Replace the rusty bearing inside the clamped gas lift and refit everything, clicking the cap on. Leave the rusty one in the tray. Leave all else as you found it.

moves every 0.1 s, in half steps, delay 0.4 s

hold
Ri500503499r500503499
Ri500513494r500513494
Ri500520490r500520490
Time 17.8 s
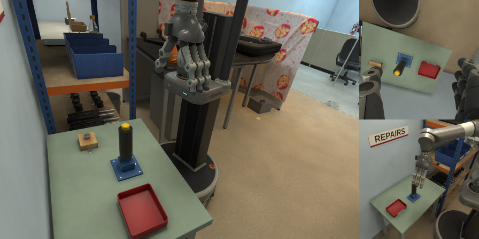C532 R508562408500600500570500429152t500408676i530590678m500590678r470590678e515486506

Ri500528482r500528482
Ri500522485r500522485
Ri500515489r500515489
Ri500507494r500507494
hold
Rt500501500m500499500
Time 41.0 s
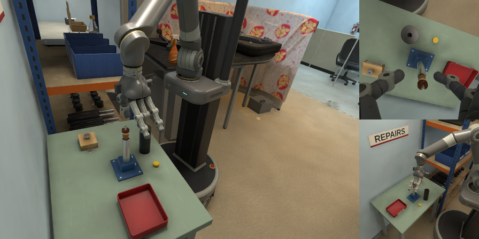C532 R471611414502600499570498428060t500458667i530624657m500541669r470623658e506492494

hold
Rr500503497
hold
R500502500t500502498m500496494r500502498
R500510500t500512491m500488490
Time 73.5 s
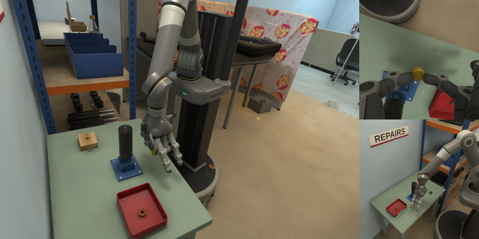C532 R493642412503600496570495428018t500476658i530610668m500517661r470613667e505500480

R444428488i500497502m500484491r500498501
R435438486t500511494i500497502m500483490r500495503
R438458486i500496502m500482490r500493504
R445478487
R458492490t500512494i500496502m500481489r500496502
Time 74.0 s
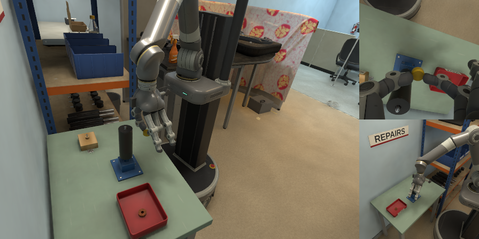C532 R484618410504600496570495428018t500476658i530606670m500517661r470608670e506493491

R471502494t500513493m500480488r500496502
R486504498i500497502m500479488r500496502
R496502499
Rt500514492i500496502m500478487r500497502
hold
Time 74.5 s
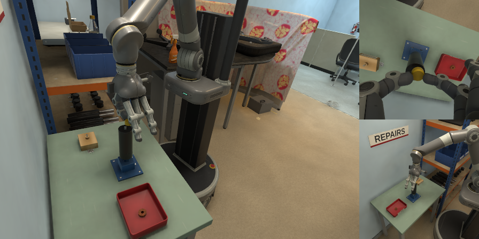C532 R468608406504600497570495428018t500476658i530601673m500517661r470601673e501495489

Rr500497501
R498504499
R498510499
R498514499
R500514500i500498501
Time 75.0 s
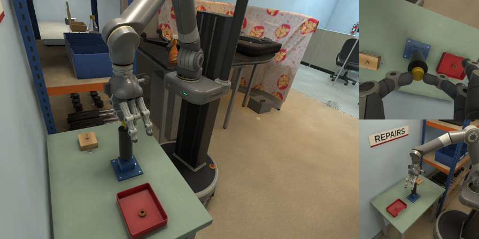C532 R467608406504600496570495428018t500476658i530597676m500517661r470597676e501496489

R500514500
R500512500
hold
R500502500
hold
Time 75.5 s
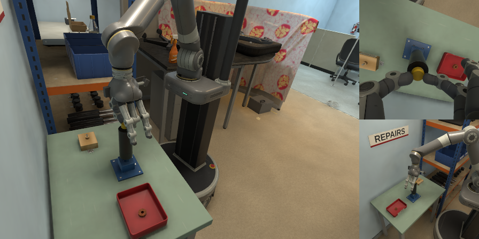C532 R466611406504600496570495428018t500476658i530596676m500517661r470595676e500496488

hold
R500508500t500520488i500501499m500470479r500501500
R500514500i500502499m500469479
R500520500t500522487m500468478r500502499
R500528500i500502499
R500534500m500466477
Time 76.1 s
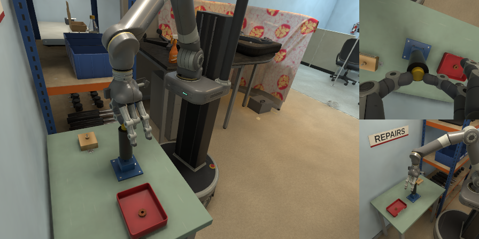C532 R466612406503600496570495428018t500476658i530595677m500517661r470595676e500497488

R500538500
R498540499
R498538499t500523487i500499500m500464476r500499501
R498528499
R498518499
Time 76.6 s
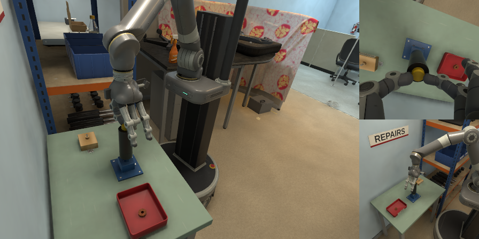C532 R466613406503600496569495428018t500476658i530597675m500518660r470597675e500497487

R498508499i500499501r500498501
R498500499
R498496499
R498494499
R498494499
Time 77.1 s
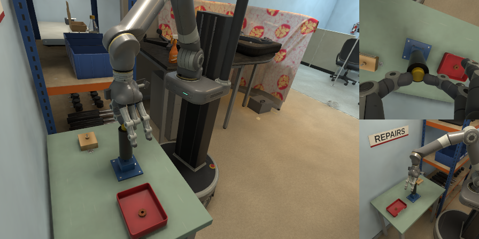C532 R466613406503600496570495428018t500476657i530596675m500518660r470596676e500497487

Rt500524484m500465473r500499500
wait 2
Rt500513493m500480488
R497498500t500499500m500499500
Rt500498500m500501500
Rt500497500m500503500
Rt500495500m500505500
R500498500t500493499i500508496m500510499r500509496
R503496500t500487501i500517491m500518499r500519489
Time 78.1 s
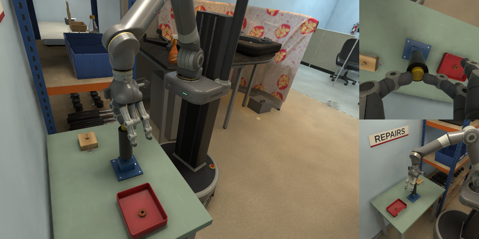C532 R467612406503600496570495428017t500476659i530595676m500517662r470594676e500497488

R500494500t500486507i500519489m500520508r500520489
R500488500i500516489r500519488
R500478500i500512491m500507506r500513491
R502466501i500510492r500508493
R505456504i500507494
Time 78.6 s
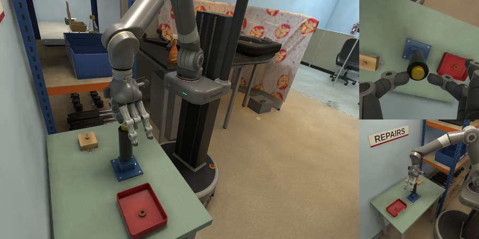C532 R466611406504600496570495428046t500464661i530609669m500534663r470610668e500496488

R509444511i500504496r500503497
R515436516
R520438520
R521448521t500499500
R518464519t500499500
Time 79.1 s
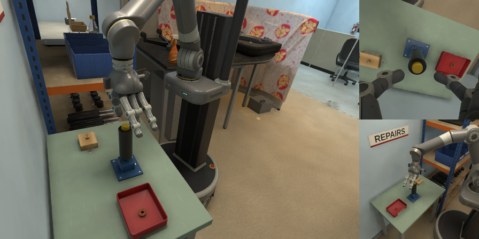C532 R467603406503600496570495428060t500458667i530623659m500541669r470623658e502495491

R514476512
R506488505
hold
hold
hold
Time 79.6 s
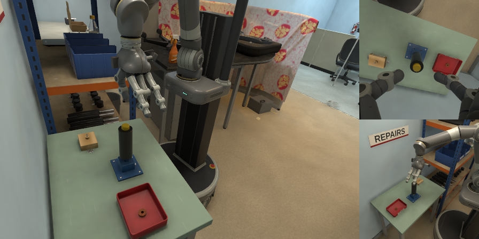C532 R472589411503600496570495428061t500457667i530624657m500541669r470624657e507490500

hold
hold
hold
hold
hold
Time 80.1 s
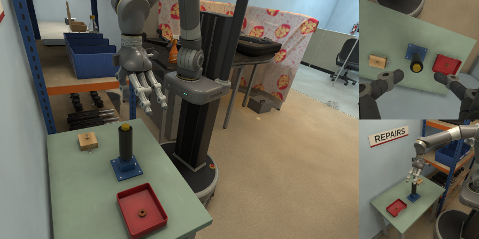C532 R473588412503600496570495428061t500457666i530624657m500541669r470624657e508489501

hold
hold
hold
hold
hold
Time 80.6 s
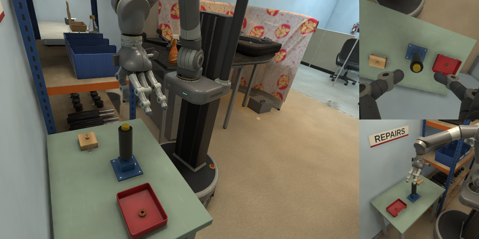C532 R472588412504600496570495428061t500457666i530624657m500541669r470624657e508489501

done
